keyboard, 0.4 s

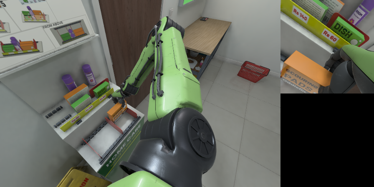R -134 610 456, 3 100 -4, -80 4 60, 34, tips 15 22 124, 24 70 125, 6 70 125, -10 42 57. Base. Head -62 48. Camera 1585, 0 74 67, 100 0 0

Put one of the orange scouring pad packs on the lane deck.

> f40 x15
